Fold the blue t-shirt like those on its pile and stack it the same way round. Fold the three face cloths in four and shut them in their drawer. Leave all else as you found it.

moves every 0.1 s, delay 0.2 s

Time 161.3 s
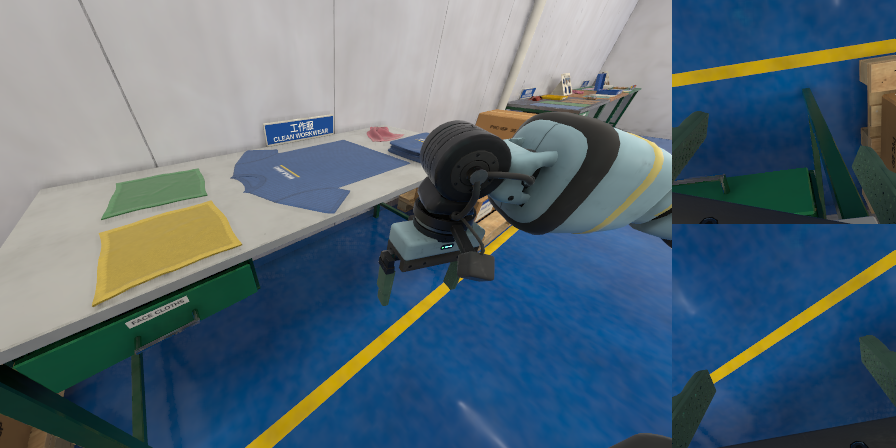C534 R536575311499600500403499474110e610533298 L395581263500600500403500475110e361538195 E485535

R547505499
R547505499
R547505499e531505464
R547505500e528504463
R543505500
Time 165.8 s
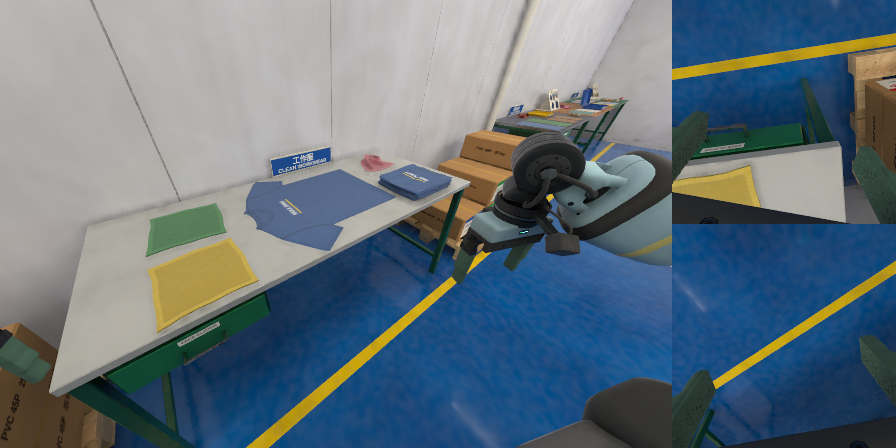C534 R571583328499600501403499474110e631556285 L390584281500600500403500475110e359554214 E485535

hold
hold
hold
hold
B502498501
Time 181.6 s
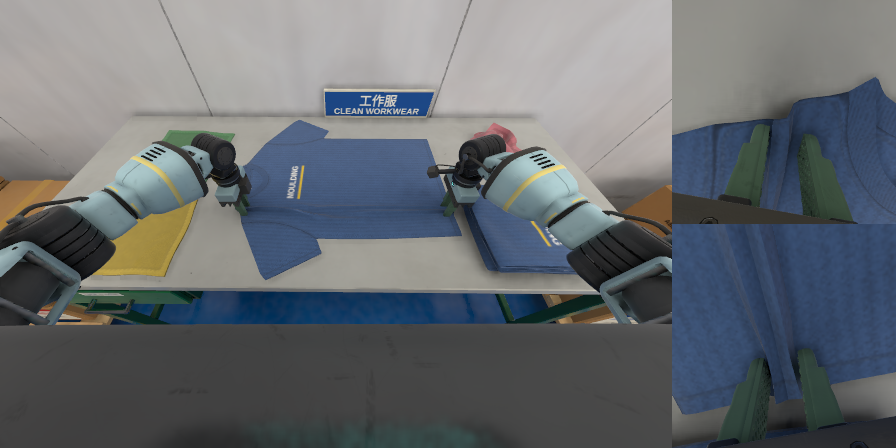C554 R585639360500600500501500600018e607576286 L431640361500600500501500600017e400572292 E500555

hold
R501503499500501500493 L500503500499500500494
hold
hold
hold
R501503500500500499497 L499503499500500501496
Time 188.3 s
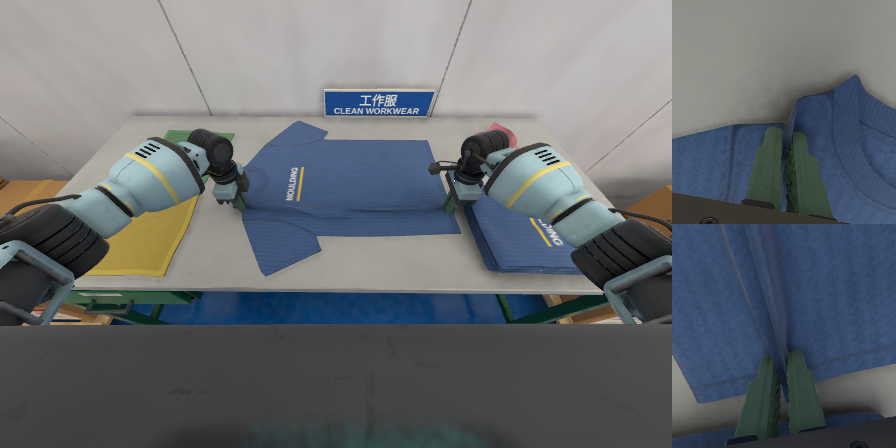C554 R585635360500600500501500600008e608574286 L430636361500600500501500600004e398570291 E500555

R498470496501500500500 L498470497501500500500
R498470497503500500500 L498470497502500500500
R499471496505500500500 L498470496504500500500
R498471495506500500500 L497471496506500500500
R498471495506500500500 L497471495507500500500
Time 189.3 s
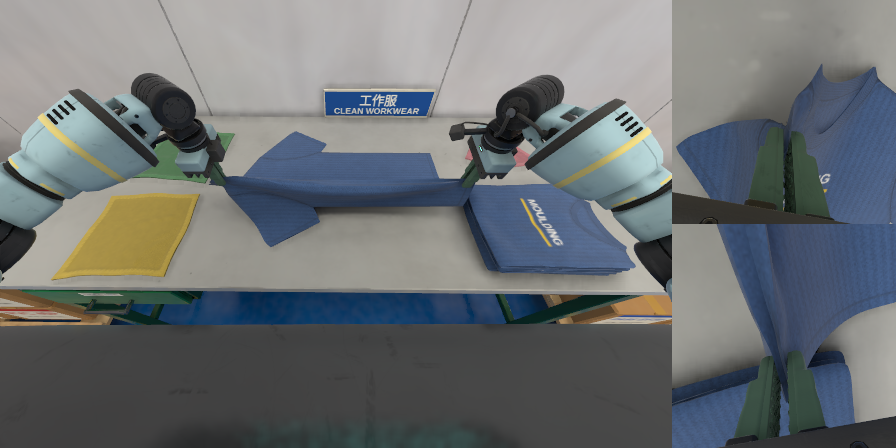C554 R583603355500599514501486599008e620564281 L428604357500599514501486599003e385559286 E500555

R498471490507500500500 L498471489506500500500
R499472488506500500500 L498471489507500500500
R499472487506500500500 L498471488507500500500
R499472487506500500500 L498472487506500500500
R498472487506500500500 L498472486506500500500
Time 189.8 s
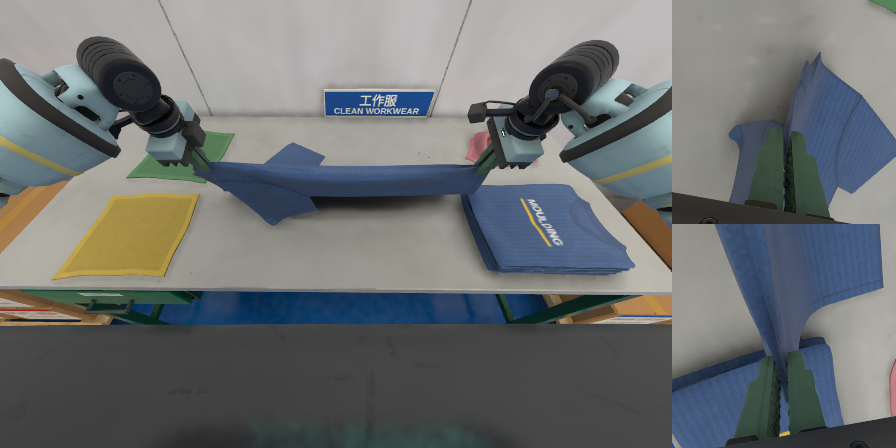C554 R582586349500596527501473596007e627559275 L427586351500596528501472596003e377552279 E500555

R498473486506500500500 L498473485506500500500
R499475486506500500500 L498474486506500500500
R499478487506500500500 L498477487506500500500
R499482489504500500500 L499482490505500500500
R499487492503500500500 L499487492503500500500
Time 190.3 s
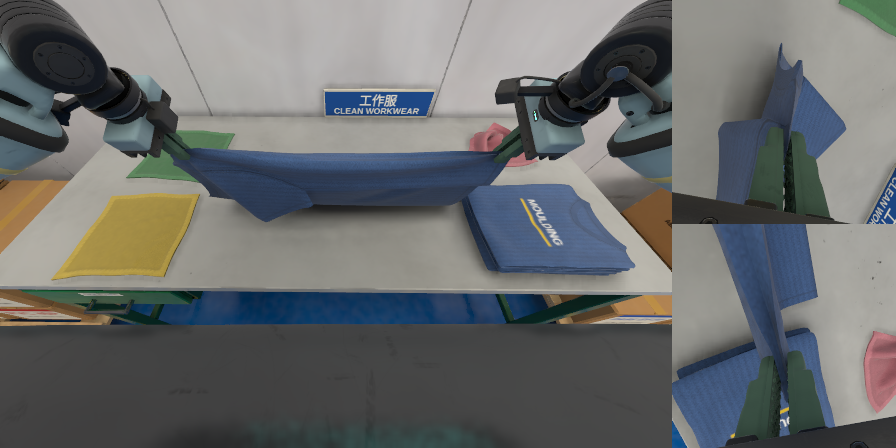C554 R582572343500593538501462593007e630555272 L426573344500593537501463593003e372548275 E500555

R500494496 L500493496
hold
hold
hold
hold
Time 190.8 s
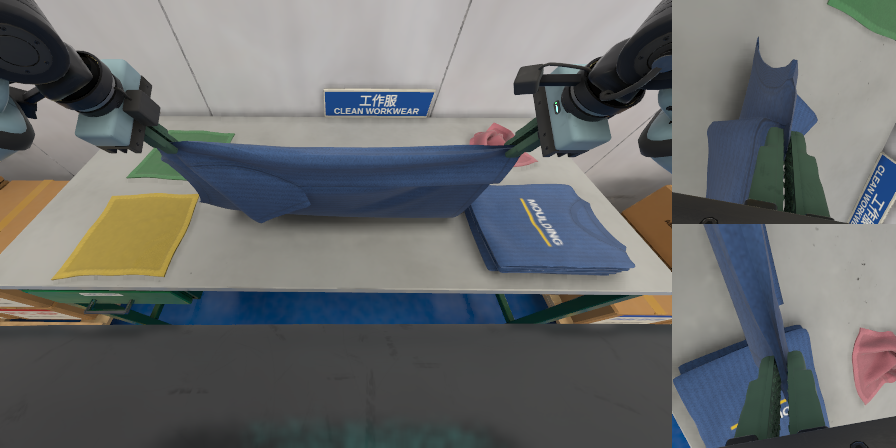C554 R581567339500591542501458591007e632553270 L426567341501591542501458591003e370547273 E500555

hold
hold
hold
hold
hold
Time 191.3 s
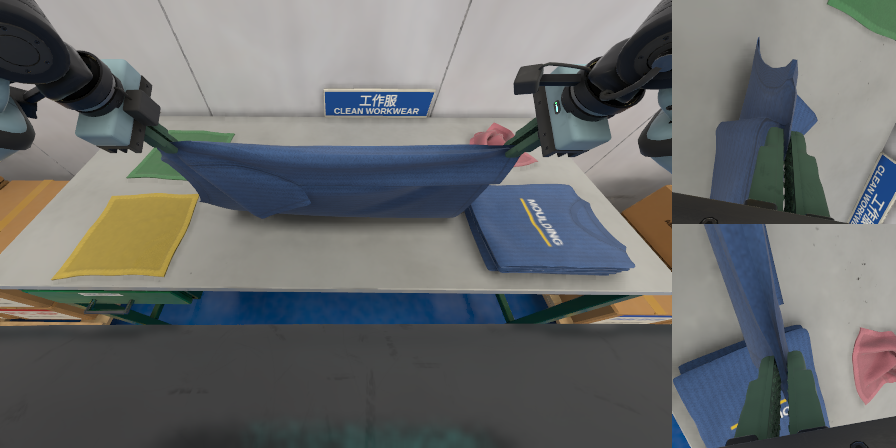C554 R581567339500591542501458591007e632553270 L426567341501591542501458591003e370546273 E500555

R500499500
hold
hold
hold
hold
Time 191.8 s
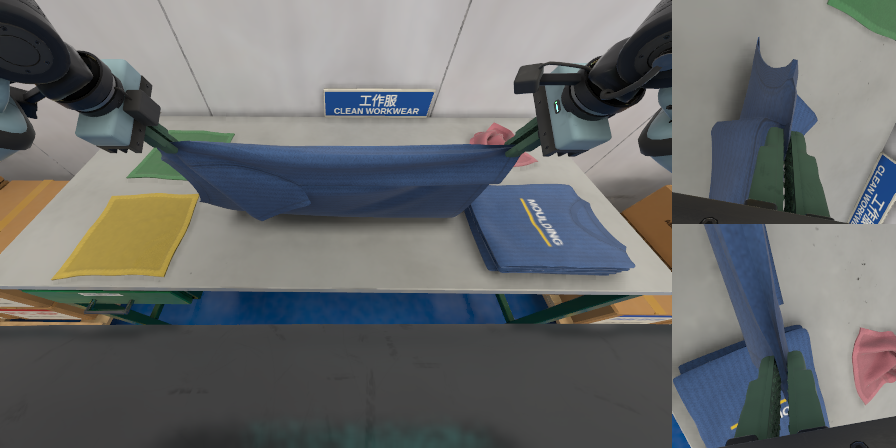C554 R581566339500591542501458591007e632553270 L426567341501591542501458591003e370547273 E500555

hold
hold
hold
hold
hold
hold
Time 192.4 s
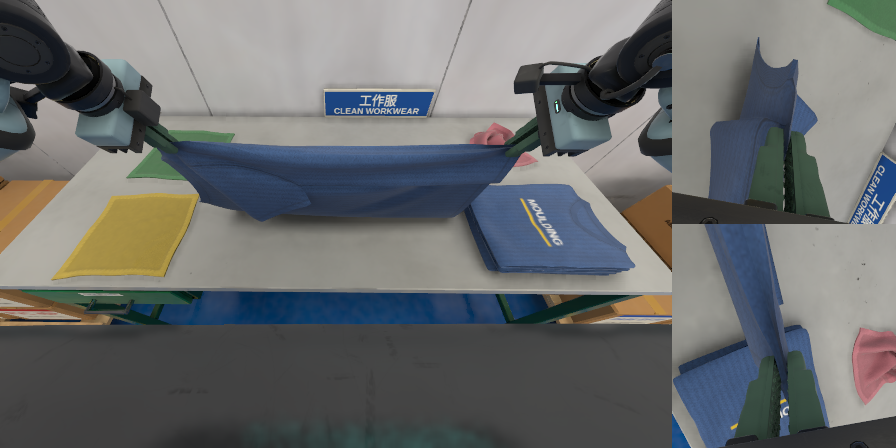C554 R581566339500591542501458591007e632553270 L426567341501591542501458591003e370547273 E500555

hold
L499499499501500500500
R500495497501500500500 L499494497502500500500
R500489494503500500500 L500489494503500500500
R500484491504500499500 L500484491504500500500
R499480489504500499500e506487494 L499480489504500500500e495490493
R499477487505500500500e507485492 L499477487505500500500
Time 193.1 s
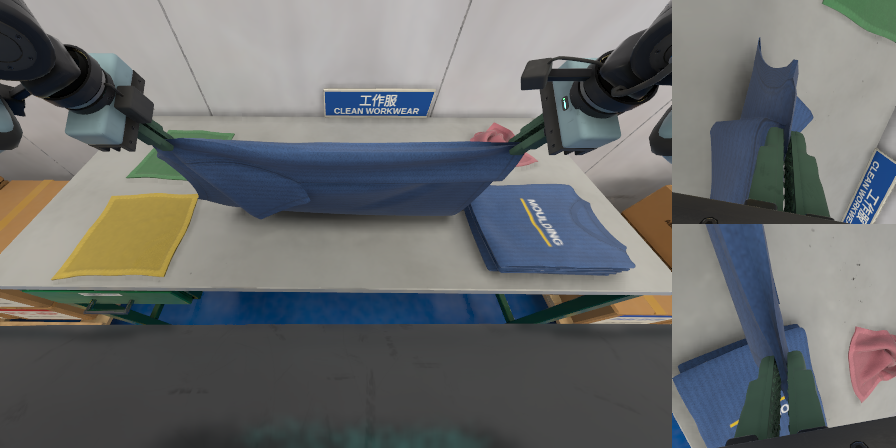C554 R581562337501589545501455589007e633552269 L426562338501589546501454589003e369545271 E500555

R500474486506500500500 L499474486506500501500
R499474486506500500500 L499474486506500501500
R499473486506500500500e505486493 L499473486506500500500
R499474486506500500500e507483490 L499473485506500500500
R499473485506500500500e505484492 L499473485506500500500
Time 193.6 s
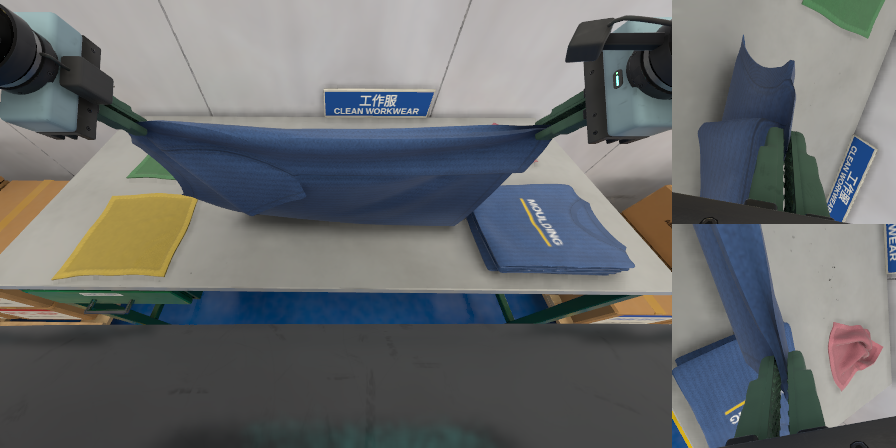C554 R581550330501584554501446584007e635546266 L425550332500584554501446584003e367541268 E500555

R500474485506500500500e504487493 L500474486506500500500
R500473486506500500500e504485492 L500473486506500500500
R499473486506500500500e503485493 L499473486506500500500
R499473486506500500500e502486494 L499473485507500500500
R499473486506500500500e502486494 L499474485507500500500
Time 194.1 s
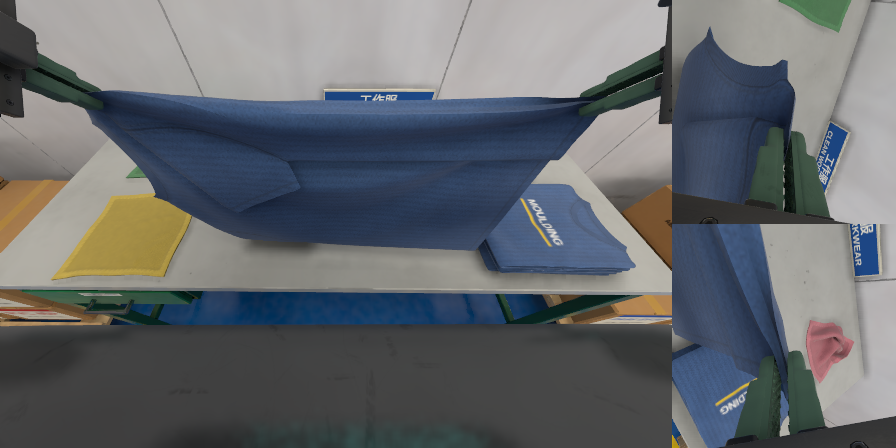C554 R580535322501578563501437578007e638538261 L425535324501578563501437578003e366536265 E500555

R499473486506500500500e502485493 L499474485506500500500e498488494
R500473486506500500500e501485493 L499473486506500500500e497484491
R500473486506500500500e501484492 L500473486506500500500e497484492
R500476486505500500500e500487494 L500475487506500500500e500486491
R500478488505500500500e499489497 L499478488505500500500e499487491
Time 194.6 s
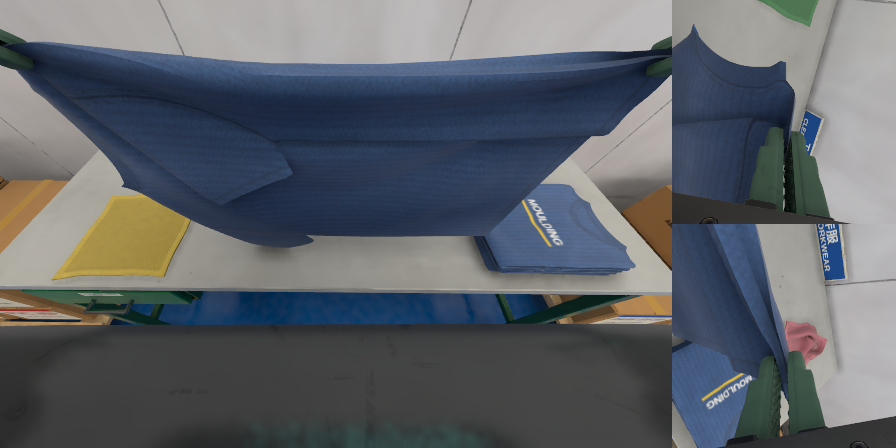C554 R580519314501569572501428569007e639528257 L425519316501569572501428569003e364528261 E500555

R499482491504500500500e499491498 L499483490504500500500e499491493
R499487494503500500500e500492497 L499487493503500500500e501494497
R500494497 L500493497e500497499
L500496499501500500500e500499500
R501500500 L500500500
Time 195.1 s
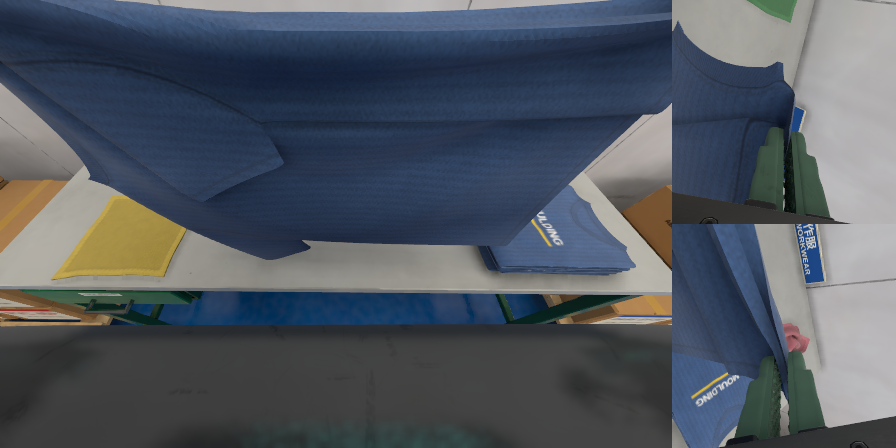C554 R579511309501564576500424564007e639524256 L424511311501564576501424564003e364523258 E500555

hold
hold
hold
R500500500
hold
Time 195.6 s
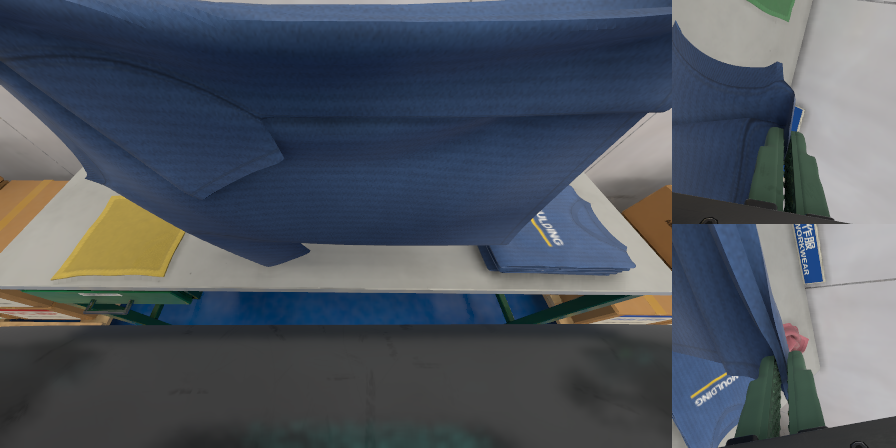C554 R579511309501565576500424565007e639524255 L424511311501564577501423564003e364523258 E500555

hold
hold
hold
hold
hold
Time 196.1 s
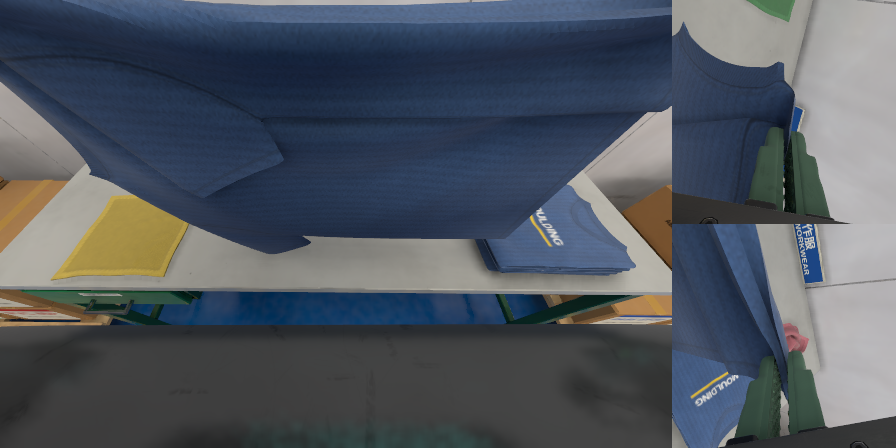C554 R579511309501565576500424565007e639524255 L424511311501564577501423564003e364523258 E500555

hold
hold
hold
hold
hold
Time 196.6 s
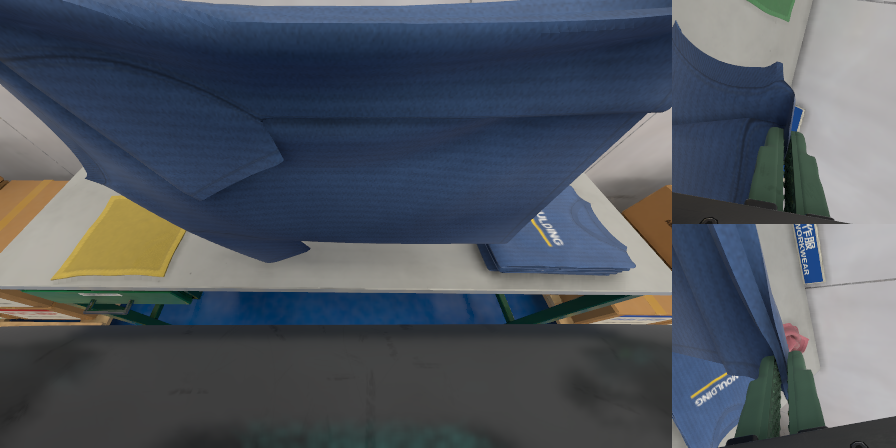C554 R579511309501565576500424565007e639524255 L424511311501564577501423564003e364523258 E500555

hold
hold
hold
hold
hold
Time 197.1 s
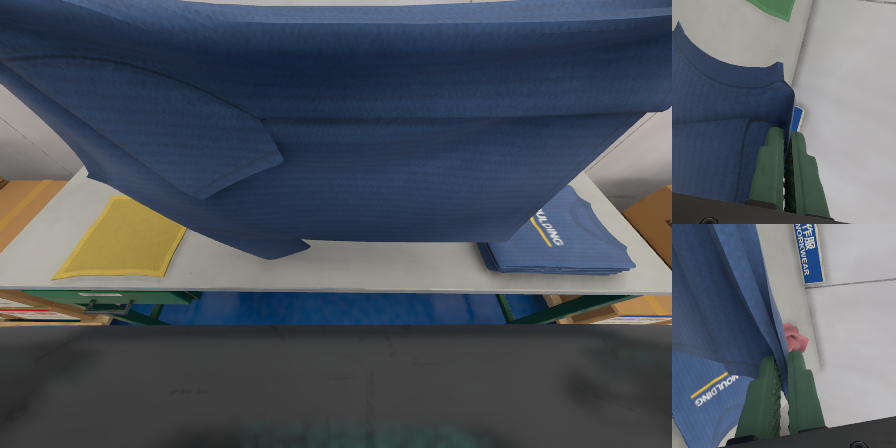C554 R579511309501565576500424565007e639524255 L424511311501564577501423564003e364523258 E500555

hold
R500500494499500500500e501496495 L500500494499500500500
R500500487498500500500e503494490 L500501487498500500500
R500500480497501500500e503493489 L499501480497500500500e497493488
R500503476495501500500e502494490 L499502477495500500500e497492488
R500502476494500500500e502493489 L499501476494500500500e498491489
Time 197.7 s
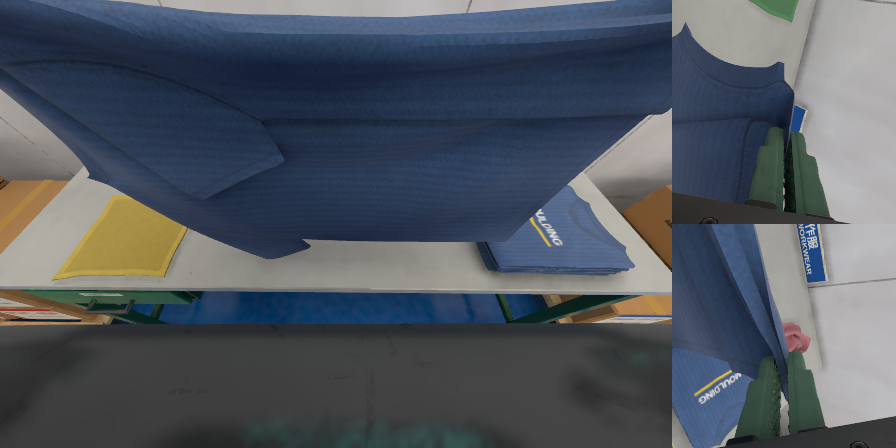C554 R579511307501566575500425566007e639523253 L424511308501565576501424565003e364523257 E500555

R500503479494500500500 L499504479494500501500e499492490
R500505486494500500500 L499505485494500501500e500495495
R500507492494500500500 L500507492494500500500e500498498
R500512498494500500500 L500513498495499500500
R500518500495500500500 L500518500496499500500
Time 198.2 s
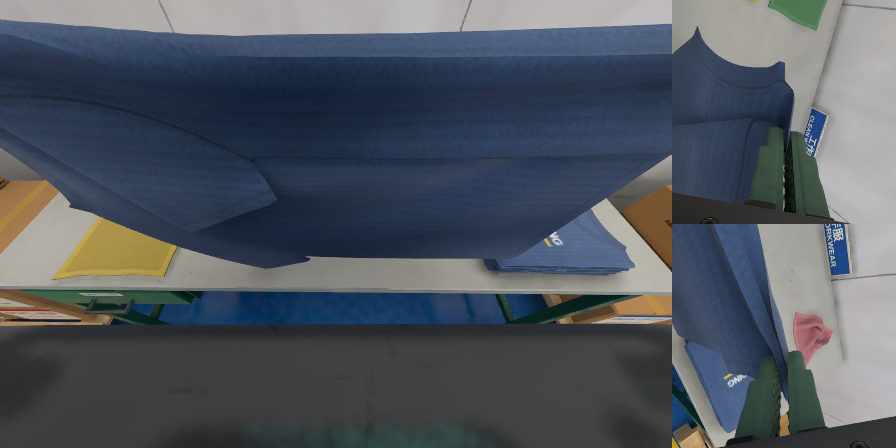C554 R579513296501573569501431573007e640520249 L424513297501573569502431573003e362519252 E500555

R500524500496500500500 L500523501496500500500
R500527500496500500500 L500526501496500500500
R500526501496500500500 L499526501496500500500
R500524502496500500500 L499524502496500500500
R500520503497500500500 L500521503496500500500
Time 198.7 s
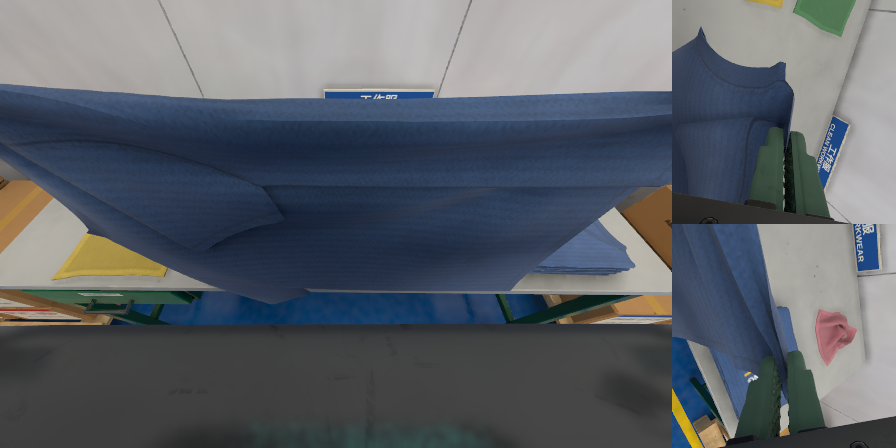C554 R579523295501579562501438579007e641524248 L424523297500578562501438578003e361523250 E500555

R500517505497500500500 L500517506497500500500
R500515509497500500500 L500515509497500500500
R501514513497500500500 L500514512497500500500
R500513516497500500500 L500513516497500500500
R500512517498500500500 L500512518498500500500
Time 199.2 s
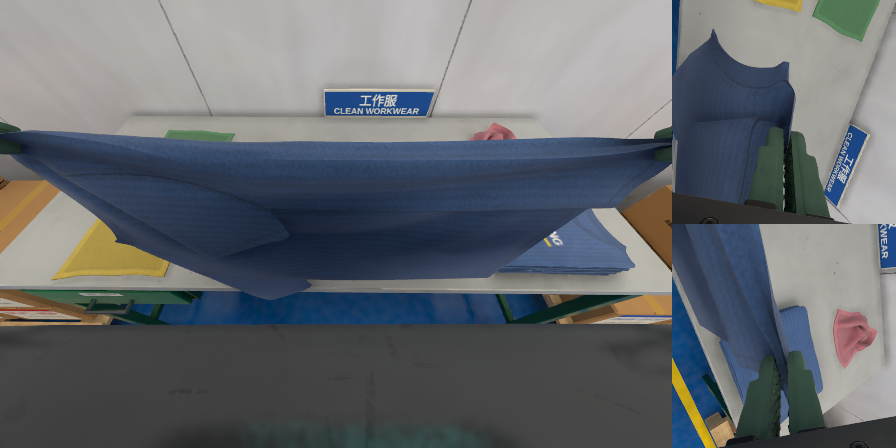C554 R579534298501582557501443582007e643528247 L424534299500582557501443582003e360527249 E500555

R500511519498500500500 L500511520498500500500
R501511521497500500500 L500511521497500500500
R500511522497500500500 L500511522497500500500
R500511522498500500500e497501508 L500511522498500500500e503500510
R501511522498500500500 L500511522498500500500e505499509
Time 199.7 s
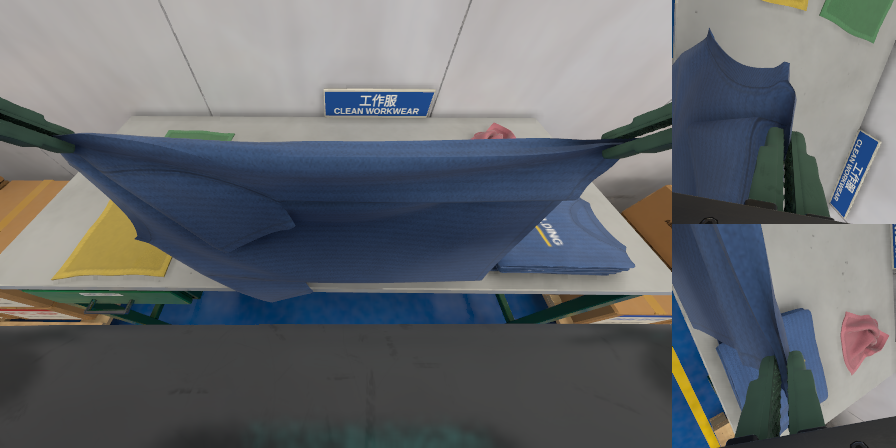C554 R579541308501585552501448585007e642530251 L424541309500585552501448585003e361529254 E500555

R501511521498500500500 L500510521498500500500
R500512520498500500500 L501512521498500500500
R500513520498500500500 L500513520497500500500
R500513519498500500500 L500512518
R500512517498500500500 L500512517498500500500
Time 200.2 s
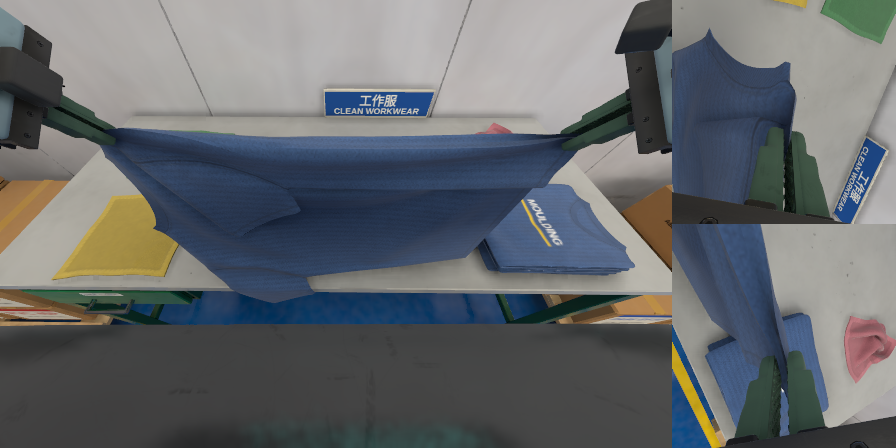C554 R579548320501588548501452588007e639532257 L424548322500588548501452588003e364531260 E500555

R500512516498500500500 L500513517498500500500
R500513517498500500500 L500513517498500500500
R501514517498500500500 L500513517498500500500
R500513517498500500500 L500513517498500500500
R500513517498500500500 L500513517498500500500
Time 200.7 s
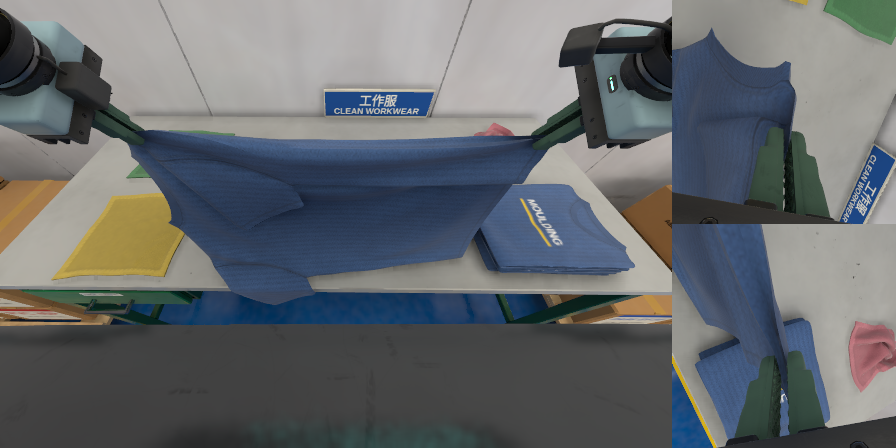C554 R580554329501590544501456590007e637533262 L424554331500590544501456590003e365533264 E500555

R500513517 L500513517
R500513516499500500500 L501513517498500500500
R501513516498500500500 L500513517
R501514517498500500500 L500513517498500500500
R500514517498500500500 L500514517498500500500
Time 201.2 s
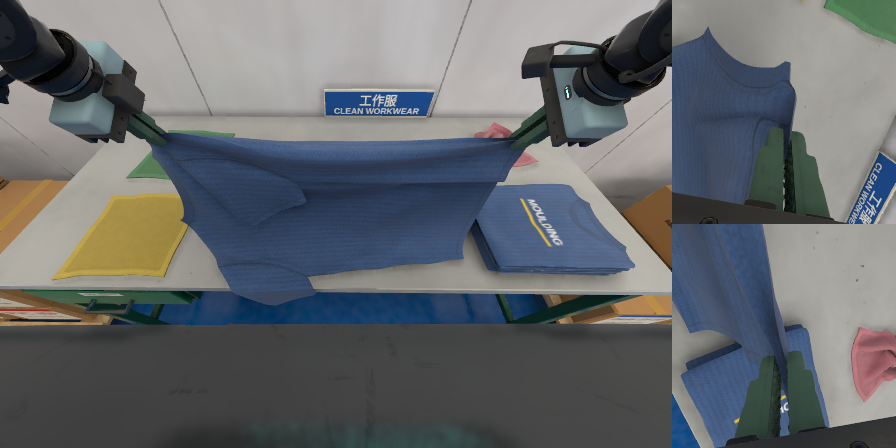C554 R580562339501591541501459591007e634536268 L425562341501591541501459591003e369536271 E500555

R500513517498500500500 L500513517498500500500
R501513517498500500500 L500514516498500500500
R501514517498500500500 L500514516498500500500
R500514516498500500495 L500514516498500500500
R500514516 L500514517498500500500
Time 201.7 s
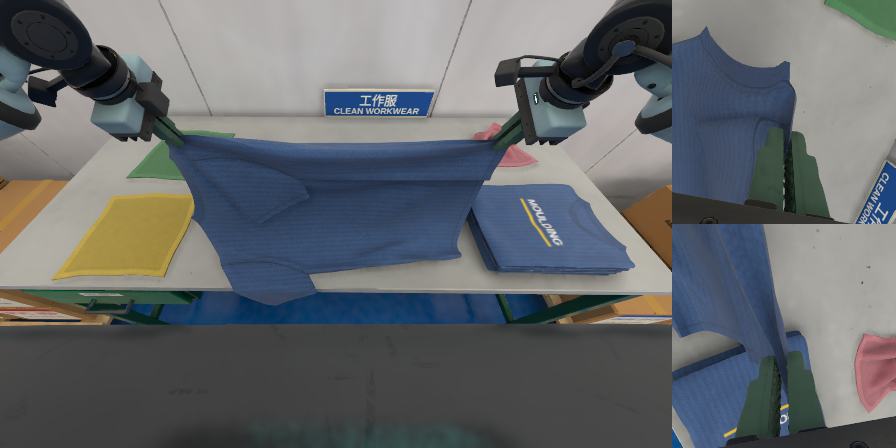C554 R580570349500593537501463593007e630539273 L425570350501593537501463593003e373539276 E500555

R500513516499500500500 L500513517498500500500
R500514516498500500500 L500513516
R501514516498501500500 L500514516498500500500
R500513515498500500500 L500513515
R500511514 L500511514499500501500
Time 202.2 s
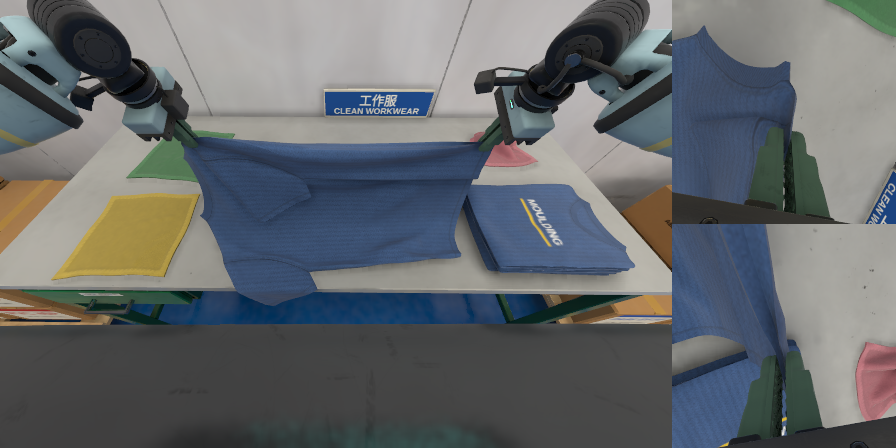C554 R580578357500594533501467594005e626542279 L425578359501594534501466594003e378541282 E500555

R500509511499500500500 L500509510499500501500
R501507507 L500507507
R500504504 L500504504499500500500
R500501501
hold
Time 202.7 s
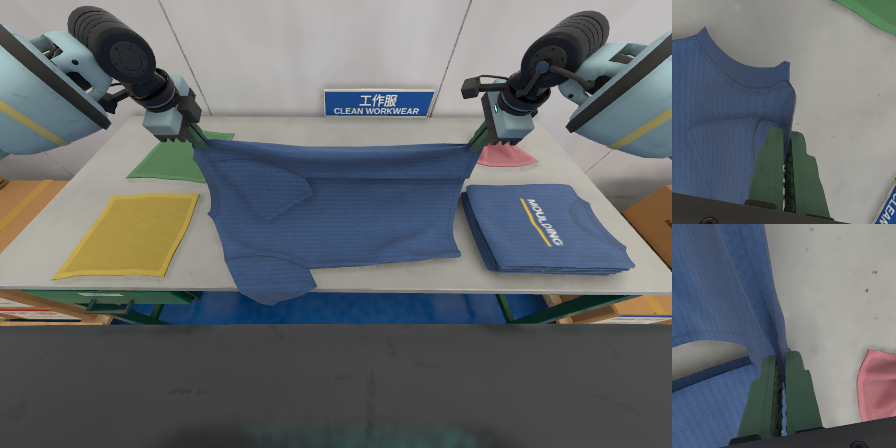C554 R580583363500595531501469595005e623543282 L425583365500595532502468595003e381543285 E500555

R501499500499500500500
hold
R500500500
hold
hold
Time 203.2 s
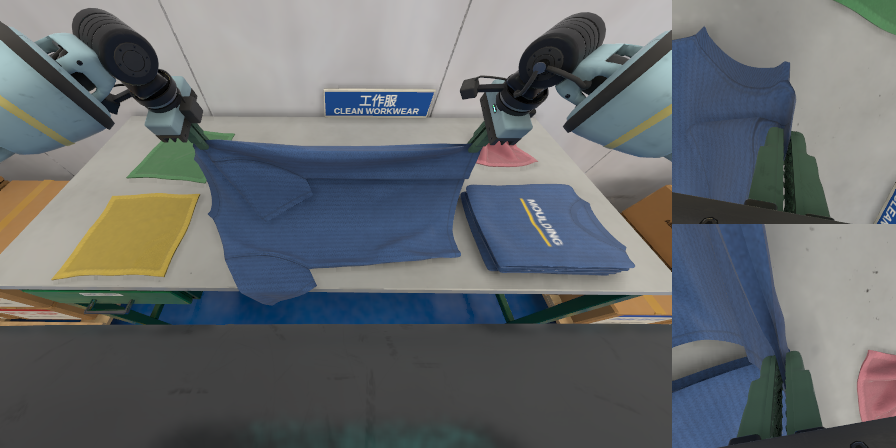C554 R580583363500595531501469595005e622543282 L425583365500595531502469595003e381543285 E500555

hold
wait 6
R500499499
R500499498 L500500498 B501500500
R500500497 L500499497 B503500500
R500500496 L500500496 B504500500
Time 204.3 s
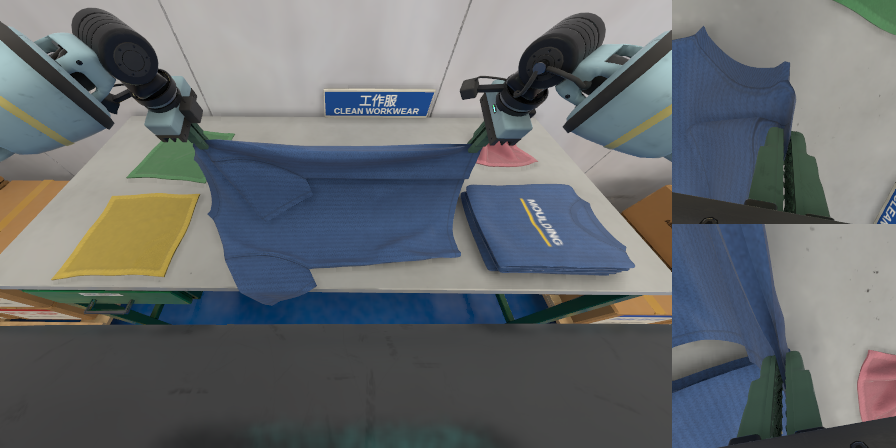C554 R580583363500595531501469595005e623543282 L425583365500595531502469595003e381543285 E500555

R500501496 L500500496 B505500500
R500500494 L500500494 B506500500
R500500492 L500500492 B507500500
R500500491 L500500491 B509500500
R500500490 L500500490 B510500500
